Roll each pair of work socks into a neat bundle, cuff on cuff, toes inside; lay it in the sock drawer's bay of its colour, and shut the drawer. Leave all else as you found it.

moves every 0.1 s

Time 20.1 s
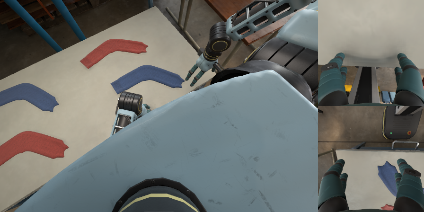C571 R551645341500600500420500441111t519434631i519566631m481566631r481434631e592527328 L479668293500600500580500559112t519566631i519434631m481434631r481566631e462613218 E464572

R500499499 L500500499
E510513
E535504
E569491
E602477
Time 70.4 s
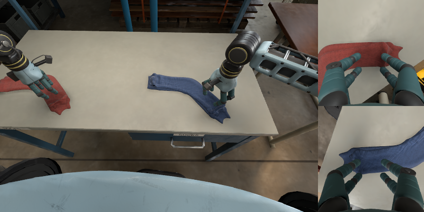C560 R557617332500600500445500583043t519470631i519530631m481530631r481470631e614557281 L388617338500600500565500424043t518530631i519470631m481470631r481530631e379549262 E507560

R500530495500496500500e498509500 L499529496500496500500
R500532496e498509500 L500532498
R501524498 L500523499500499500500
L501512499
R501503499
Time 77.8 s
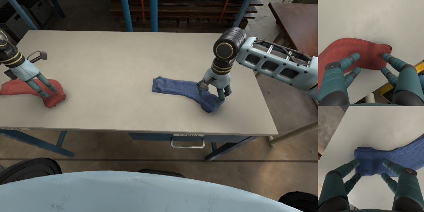C560 R555617334508599492432511572048t519468631i519532631m481533631r481468631e607558286 L385617340508599493577489437048t518532631i519468631m481467631r481532631e380550267 E507560

L500499499
hold
hold
hold
R500506499498500499500 L502506495499500499500
R499514498497500498500 L504514492498501497500
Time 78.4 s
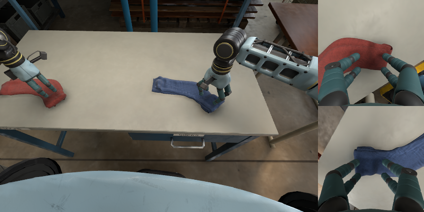C560 R555617334508599492432511572048t519468631i519532631m481533631r481468631e607558287 L385618340508599493577489437048t518532631i519468631m481467631r481532631e380550267 E507560

R499525498 L504525492
R500530498 L503529495
R501524499500501499500 L501523497
hold
R501505498
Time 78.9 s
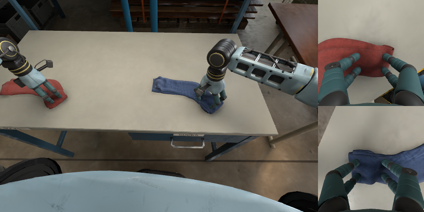C560 R554626335509599490433514573047t519468631i519532631m481532631r481468631e605562288 L386626338511599492576487436048t518532631i519468631m481468630r481532631e381552269 E507560

Rt500505500i500495500m500495500r500505500 Lt500495500i500505500m500504501r500495500
Ri500495500 L501505499
Rt500505500 Lm500504501
Rt500505500i500496500m500495500r500505500 Lt500495500i500504501m500504501r500495500
Rt500505500i500496501r500505500 Li500504501m500504501r500495500
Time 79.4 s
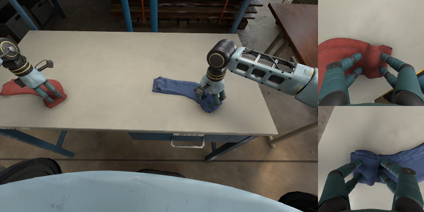C560 R554626335509599491433513573038t519473631i519527630m481528631r481471631e605562288 L386626339510599492576488436039t518528631i519473630m481472630r481528631e381552269 E507560

Rt500505500i500496501m500496501r500505500 Lt500495500i500504501m500504501r500495500
Rt500505500i500496501m500496501r500505500 Lt500496500i500504500m500504500r500495500
Rt500505500i500496501m500496501r500505500 Lt500496500i500504500m500504500r500495500
Rt500505500i500496500m500496500r500505500 Lt500496500i500504500m500504500r500495500
Rt500505500i500496500m500495500r500505500 Lt500496500i500504501m500503501r500495500
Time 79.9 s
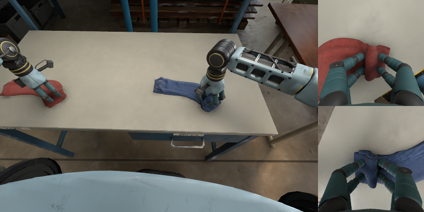C560 R554626335510599490433513573025t519480631i519521631m481522631r481477631e605562289 L386626338510599492576487436028t518522631i519478630m481478630r481522631e381552269 E507560

Rt500505500i500496500r500505500 Lt500496500m500503501r500495500
Rt500505500i500496500m500496500r500505500 Lt500495500i500503501m500503501r500495500
Rt500505500i500496501m500496501r500505500 Li500504500m500503501r500495500
Rt500506500i500496501r500505500 Lt500495500i500504500m500504500r500501500
Rt500506500i500496501m500496501r500506500 Lt500495500i500505500m500504500r500501500
Rt500506500i500495500m500495500 Lt500495500m500504500
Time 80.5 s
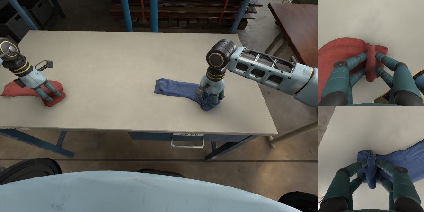C560 R554626335510599490433514573012t519487632i519515632m481515631r481483632e604562289 L386626338511599492576486436015t518517631i519485631m481484631r481520631e381552269 E507560

Rt500502500i500494500m500494500r500506500 Lt500499500i500504500m500504500
Rt500501499i500494499m500494499r500506499 Li500505500m500504501
Ri500493500m500494500r500507500 Lm500504500
Ri500493499m500494499r500502499 Li500505500m500504500
Ri500493499m500494499 Lt500499500i500505500m500505500
Ri500498499m500493499 Li500505500
Rt500502499m500493499 Li500506500m500505500
Rr500502499 Li500506500m500505500
Rm500493499 Li500507500m500505500
Rt500505498i500492497m500493496r500507497 Li500502499m500506500
Rt500509496i500486494m500487493r500514495 Lm500506500
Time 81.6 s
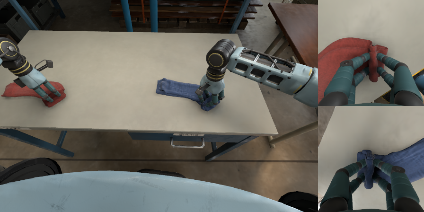C560 R554626335510599490433514573010t519485631i519511631m481507632r481482631e604562289 L386626338511599492576486436010t518519632i519492633m481492632r481521631e381552269 E507560

Rt500513495i500482492m500483491r500519493 Lm500507499
Lt500496499i500506498m500504498r500496499
Lt500492497i500512495m500510495r500489497
Lt500489496i500518492m500515492r500483494
Lt500487496i500519491m500517491r500481494
R500500500502499502500 L500501500501500502500t500488496r500482494
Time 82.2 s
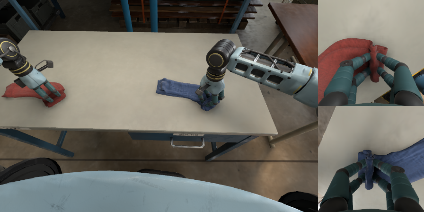C560 R554626334510599490433515573007t519486631i519510631m481507631r481484631e604562289 L386626338511599492576486436007t518517631i519494631m481496631r481520631e381552269 E507560

R500496501505499505500 L499496501504499506500
R499490502509499509500 L498491501508498510500
R498485502513499512500t500511496 L497485501511497514500
R499481501515498514500e526493476 L498481500513497516500
R499481500516498515500i500483492e526494473 L499480500514497517500
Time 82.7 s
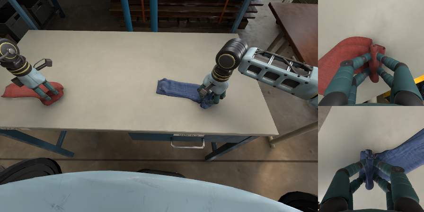C560 R554622335498600502431497572006t519487631i519510631m481507631r481485631e612560282 L385622338497600502578503438006t518517631i519495631m481496631r481520631e379550262 E507560

R500485499516498515500m500483491e525496471 L500484500514497517500
R501490499515498515500e522498471 L501490500513497516500
R502495498514497514500e521502469 L501495499512496515500
R502497498513497514500e519502469 L502497499511496515500
R503498497513497514500 L502497498511496515500
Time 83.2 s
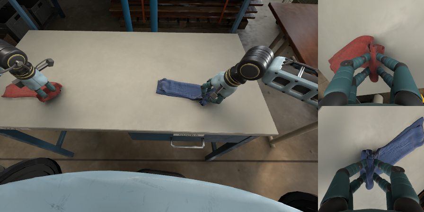C560 R553618336477594523432467566006t519487631i519510631m481507631r481486630e621560270 L384618339473594519577533445006t518517631i519494632m481495631r481519631e378549257 E507560

R503499497513498514500 L503498498511497516500
R505504494514498514500 L505503495511497516500
R509511490514498515500 L510511491511497517500
R514518485514498514500 L516517487511497516500
R516521482512498513500 L519521484510498515500
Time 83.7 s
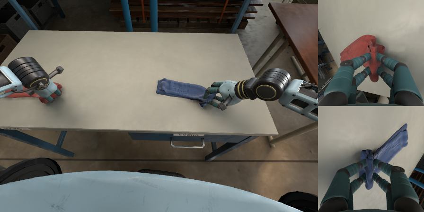C560 R555620333457581539440442555006t519488630i519510631m481507632r481486630e628560255 L386621337451581531568558456006t518516631i519494632m481495631r481519631e378550257 E507560

R515518484509499509500t500507497i500486493m500487493r500512495 L516517486508499511500t500491497i500514492m500513493r500486495
R510510489t500496500i500501498m500502498r500500499 L511510491504499505500t500501499i500498498m500497498r500497498
R505503494500500500500t500483501i500517500m500519500r500486501 L505504495500499499500t500513500i500480499m500479500r500509500
R502499498497500497500t500480501i500523500m500524500r500481501 L502500498497500495500t500517500i500475499m500473499r500514500
R500495499494500494500t500480500i500524500m500525499r500480501 L501496499496500493500t500517500i500474499m500473499r500516500
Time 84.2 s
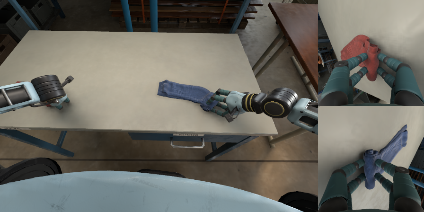C560 R559624329451576544444435550028t519477631i519521631m481520632r481477631e630559247 L391625334444576535564566460026t518523630i519481631m481481631r481523630e378551260 E507560

R501491499492500492500t500487500i500513500m500514499r500488500 L501491499494500491500i500484500m500484500r500514501
R501487498490500489500t500489500m500506499r500491500 L501487498492500488500t500511501i500494500m500494500r500512501
R501482499489500488500i500500499 L501482499490500486500t501508501r500509500
R500480499488500486500t500501500i500499500m500499500r500499500 L500480499490500485500t500501501i500501500m500501500r500501500
R500481498487500486500t500503500r500501500 L500481499490500484500t500497500r500497500
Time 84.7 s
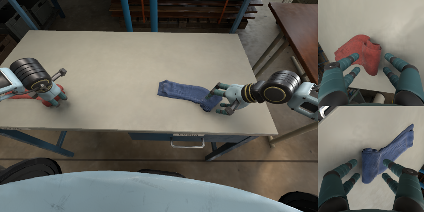C560 R560619329464587533435451558054t519463631i519534631m481534631r481465631e629558253 L391619333458587525574549454055t519538631i519466631m481466631r481537631e378549256 E507560

R499486500487500486500t500504500 L498485500490500484500
R496491503487499486500 L495491503490500483500t500497500
R493496507487499485500r500501500 L492496505490500484500r500498500
R490499510487498485500e476498547 L490499508490499483500
R488500512487498485500e471499548 L487500509489499484500
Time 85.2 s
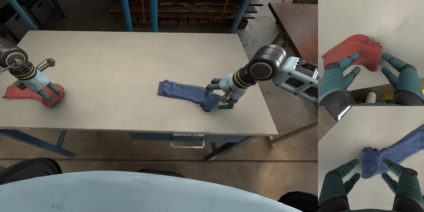C560 R559615330481597516427475564050t519466631i519533631m481533631r481466631e622559269 L390616334479597513582525449050t518533631i519467631m481467631r481534631e378548256 E507560

R486500513487497485500e466499548 L485500511489499483500
R484500514487497484500e462498547 L483500511490500483500
R483500516488497484500 L482500512490499483500
R486500513490497487500 L485500510492499486500
R492499508
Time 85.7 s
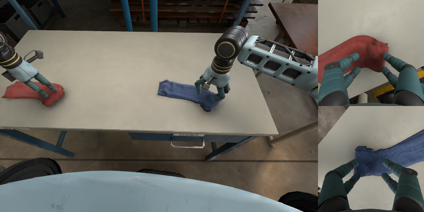C560 R552615336506600495422507562050t519467631i519533631m481533631r481466631e607557287 L383616339507600496585492448050t518533631i519467631m481467631r481533631e380550265 E507560

R497500502498499497500 L498499502
hold
hold
hold
hold
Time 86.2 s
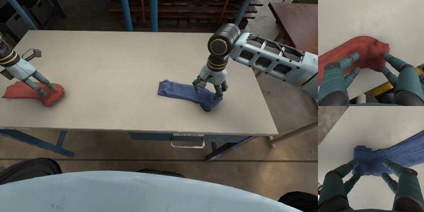C560 R551616337509599494422511561050t519467631i519533631m481533631r481466631e604557289 L382616340509599495585490449050t518533631i519467631m481467631r481533631e380550267 E507560

R503508501499500499500 L500508496499500499500
R506517501498499497500 L500516494498500497500
R506527501 L500526494
R504531501 L500530497
R502524499 L501523498
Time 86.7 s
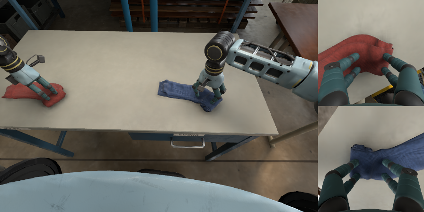C560 R553623338511599491422514560050t519467631i519533631m481533631r481466631e602560290 L382623339512599493585486449050t518533631i519467631m481467631r481533631e381551268 E507560

R502513499500500500500 L501512498
hold
Rt500505500i500495500m500495500r500505500 Lt500495500i500505500m500505500r500495500
hold
Lt500495500
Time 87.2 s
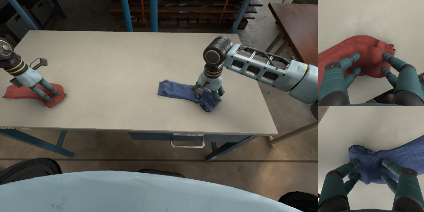C560 R553626338511599492422514561045t519469631i519531631m481531631r481468631e602561291 L382626339512599494585486449046t519531631i519470631m481469631r481532631e381552269 E507560

Rt500505500i500495500m500496500r500505500 Lt500495500i500504500m500505500r500495500
R500503499t500505500i500495500m500496500r500505500 Lt500495500i500504500m500504500r500495500
Lt500495500i500504500m500504500
Rt500505500i500496500m500496500r500505500 Lt500495500i500504500m500504500r500495500
Rt500505500i500496500m500496501r500505500 Lt500495500i500504500m500504500r500495500
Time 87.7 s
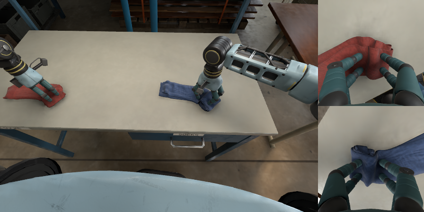C560 R553626338511599492422514560035t519474631i519525631m481526630r481471631e601561291 L382626339512599493585486449037t519527631i519474631m481474631r481528631e380552269 E507560

Rt500505500i500496500r500505500 Lt500495499i500504500m500504500
Rt500505500i500496500m500496500r500499500 Lt500494499m500504500r500501500
Rt500505500i500496500m500495500r500499500 Lt500495500i500498500m500504500r500501500
Rt500505500i500496500 Lm500504500
Rt500505500i500496500m500496500 Lt500498500i500503500r500496500
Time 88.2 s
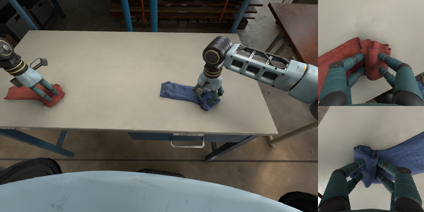C560 R553626338512599491422515560024t519479631i519520631m481520631r481472631e601561291 L382626339513599493585486449031t519523631i519476630m481480631r481527631e381552269 E507560

Rt500501499i500501500m500496500 Lt500493498i500512498m500510497r500487498
Rm500496500 Lt500488496i500520495m500517494r500480495
Rm500496500 Lt500487496i500519493m500518493r500480494
Rt500500501m500496500 Lt500489497i500515495m500514495r500483495
Rt500499500m500496500 Lt500491498i500511496m500511496
Rm500496500 Li500511496r500487496
Rt500501500i500499500m500499500r500501500 Lt500491497i500512495m500512495r500487495
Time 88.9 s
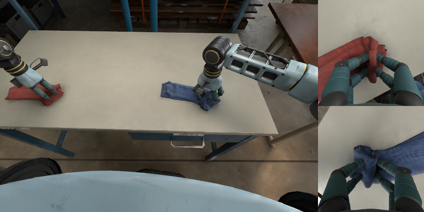C560 R553626338512599491422515560026t519477631i519520631m481513631r481471631e601561291 L382626339512599493585486449009t519514629i519490628m481490628r481515629e381552269 E507560

Rt500507498i500492498m500493497r500509498 Lt500491497r500486495
Rt500512497i500485495m500487494r500516496
Rt500514496i500482493m500483492r500520495
Ri500485494r500517495
R499500500502500502500t500509497i500488495m500489495r500514496 L499501500501500503500
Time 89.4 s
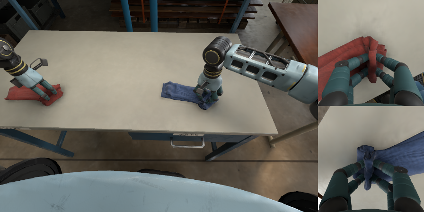C560 R553626338512599491422515560008t519485629i519510628m481504627r481482629e601561291 L382626339512599493585486449008t519514629i519490628m481490628r481515629e380552269 E507560

R498495501505499506500t500509497i500489496 L498496500504500506500
R498489501508498510500 L497490501506499511500
R498483501510498514500i500488495m500489495r500513496 L497485500509499515500i500513495
R498480501512497517500m500488495r500513496 L498481500510498518500m500513495
R499480501513497518500t500509498 L499480500512498519500
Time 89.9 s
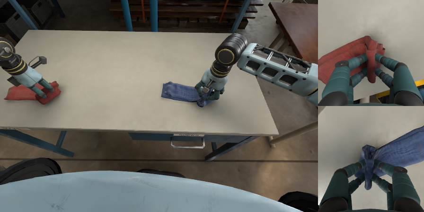C560 R552620339495600504419494558007t519487629i519510628m481505628r481483629e609561285 L381621339494600503586507450007t519513629i519489629m481490629r481514629e379550263 E507560

R500484500513496518500t500509497 L500483500511498518500t500491497i500514494r500487495
R501490499512496517500i500487494r500514495 L501489499511498517500m500514494r500486495
R502495498511496516500t500509497i500486494m500486493 L502494499510497517500
R502498498511496516500 L502497498510497517500i500515493
R502499498511496516500t500509497i500485494 L503498498509498517500m500515493
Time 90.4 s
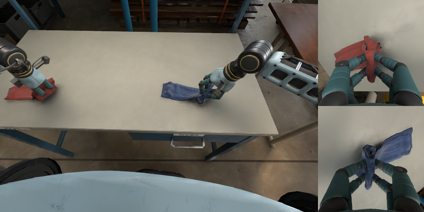C560 R551617339470594519421465550007t519488629i519511629m481505629r481483629e619561273 L380617340468593517582536456007t518512629i519489630m481490630r481513629e378549258 E507560

R502499498510497516500t500509497r500514495 L503499498509498517500
R505503496510497517500i500484493 L506503496509498517500
R510511491510497518500 L512510493509498517500
R516518487510497517500t500510497r500514495 L518517489509498517500
R519522485510497516500t500510496m500485492 L521521487509498516500
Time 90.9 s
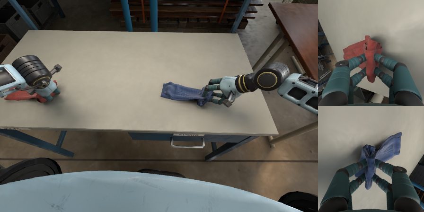C560 R554620337447580530431440540007t519488630i519511630m481505629r481484629e626563260 L384620338445579527571561465007t518512628i519489630m481490630r481513629e378550260 E507560

R517518487507498511500t500507497i500487494m500489494r500511496 L518518488507499512500t500495498i500512494m500512494r500490495
R512511492503499505500t500494500i500501499m500505500r500499500 L512511492503500505500t500506501i500498499m500497499r500502500
R506504496500500499500t500481502i500518501m500524502r500485502 L506503496499500499500t500519502i500482501m500481501r500517502
R502500498498500496500t500477502i500524501m500530502r500480502 L503499498498500495500t500523502i500476501m500475501r500522502
R501496498496500493500t500479501i500526501m500530501r500479502 L501495499496500492500t500520501i500475501m500475501r500522501
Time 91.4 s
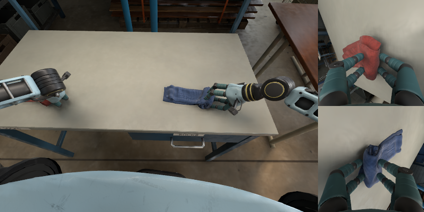C560 R558623334444576532433435537038t519472631i519527631m481526631r481476630e628563253 L388624335442576529569565467038t518527630i519473631m481473631r481526631e379552263 E507560

R501491498494500490500t500489500i500515500m500517500r500479501e498494511 L501491499495500490500t500513501i500486501m500486501r500513501
R501488498492500487500t499491500i500506500m500506500r500482501e497493515 L501487499493500487500t500511501i500495500m500494500r500510500
R501483499491500485500r500485500e495492520 L501482499492500485500m500499500
R501481499491500484500t500499500i500499500m500499500r500490500 L501480499492500484500t500501500r500501500
R500480499491500484500t500502500r500502500 L500481498492500484500t500497500m500501500
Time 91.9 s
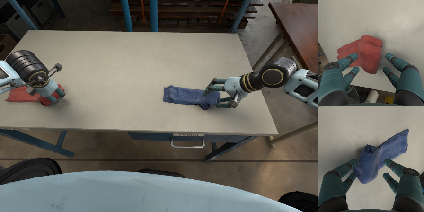C560 R559618333460589522422454543058t518462631i519537631m481536631r481456631e626560259 L389618335459589520580546461058t518539631i519464631m481464631r481537631e378549258 E507560

R498485500491500484500r500507500 L498485499492499483500
R496491503491498483500r500508500 L494491502491498483500r500499500
R492496505490497483500 L491495505491496482500
R489498507490496482500r500503500 L488498507492495482500
R485498509491495482500 L485498509493494482500
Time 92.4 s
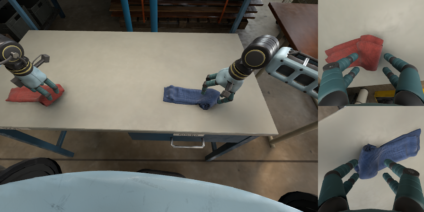C560 R556615335483598508413481545056t518464631i519536631m481536631r481463631e619559273 L386615336483598507590519461055t518536631i519464631m481464631r481536631e378548258 E507560

R484498510492494482500 L482499509493493482500
R482498511492494482500 L480499509493492482500
R481500511492493482500 L479499510493491482500
R484499509493494485500 L483499509495493485500
R490499505496496490500 L490499505497495491500
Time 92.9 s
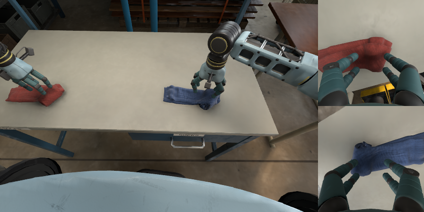C560 R550614339508600496407509537056t518464631i519536631m481536631r481464631e604558289 L379615340509600497595491471055t518536631i519464631m481464631r481536631e380550265 E507560

L497499501499498496500
hold
hold
hold
R500500500
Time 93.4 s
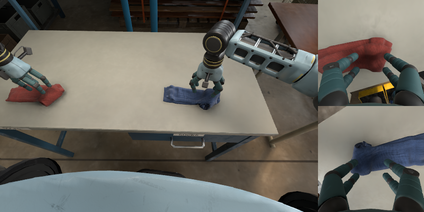C560 R549614340510599496407511536056t518464631i519536631m481536631r481464631e601558291 L378615340511599497595489472055t518536631i519464631m481464631r481536631e380550266 E507560

R501502500500501500500t500501500i500498500m500498500r500502500 L500501499t500499500i500502500m500502500r500498500
R507510501500505499500i500499500m500499500r500501500 L502509498500499499500i500501500m500501500r500499500
R513520501499508497500 L504518497499497497500
R512529501499507497500 L504528497
R508532500 L502531499
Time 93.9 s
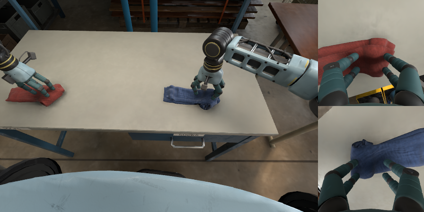C560 R552621340513599494411514543054t518465631i519536631m481535631r481465631e601560291 L379622340513599496596486474054t518535631i519465631m481465631r481535631e380551267 E507560

R503524500 L501524499
hold
Rt500499500 Li500499500m500499500
Rt500505500i500495500m500495500r500505500 Lt500495500i500505500m500505500r500495500
hold
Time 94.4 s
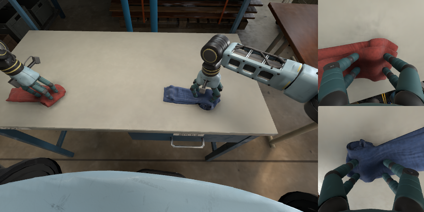C560 R552626341513599494411514543051t518466631i519534631m481534631r481466631e600562292 L379626340513599497596486475051t518534631i519467631m481467631r481535631e381553269 E507560

Rm500495500 Lt500495500
Rt500505500i500495500m500495500r500505500 Lt500495500i500505500m500505500r500495500
Rt500505500i500495500m500495500r500505500 Lt500495500m500504500r500495500
Rt500505500m500495500r500505500 Lt500495500i500504500m500504500
Rt500505500i500496500m500495500r500505500 Lt500495500i500504500m500504500r500495500
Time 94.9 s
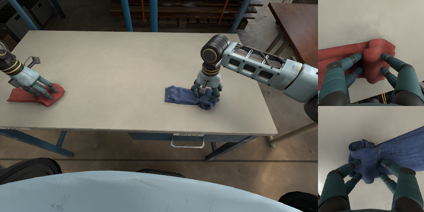C560 R552625341513599494411515543041t518471631i519528631m481528631r481471631e600562292 L379626340513599496596486475040t518529631i519472631m481473631r481530631e381553269 E507560

Rt500505500i500496500m500495500r500505500 Lt500495500i500504500m500504500
Rt500505500i500496500m500495500r500505500 L501503500500500500500t500495500i500504500m500504500r500495500
Rt500505500i500496500m500495500r500505500 Lt500495500i500504500m500504500r500501500
Rt500505500i500496500m500495500r500505500 Lt500495500i500504501m500504501r500501500
Rt500505500i500496500m500495500r500505500 Lt500495500i500504501m500504501
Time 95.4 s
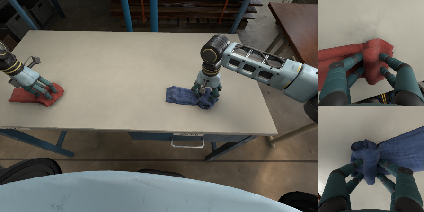C560 R552625341513599494411515543031t518475631i519523631m481521631r481475631e599562292 L379626341514599497596486474032t518525631i519477631m481477631r481529631e381553269 E507560

Rt500505500i500496500m500494500r500505500 Lt500496499i500503499m500503499r500495499
Rt500505500i500501500m500494500r500505500 Lt500490497i500512496m500512496r500484497
Rt500506500m500494500r500505500 Lt500484495i500520492m500520492r500476493
Rt500500499m500494500r500505500 Lt500485495i500521492m500521492r500477493
Rt500499500m500494500r500506500 Lt500487496i500517493m500517493r500482494
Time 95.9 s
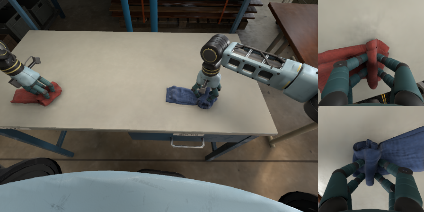C560 R552625341513599494411515543028t518478631i519523631m481514632r481479631e599562292 L379626341514599497596486474010t518516629i519489627m481488628r481517628e381553269 E507560

Rm500494500 Lt500489497r500484495
Rm500493499r500506499 Li500513495
Rm500493499r500507499 Lm500515494r500484494
R500503499m500493499r500502499 Lt500489496i500514494r500483494
Rm500493499 Lt500488496
Rm500493499
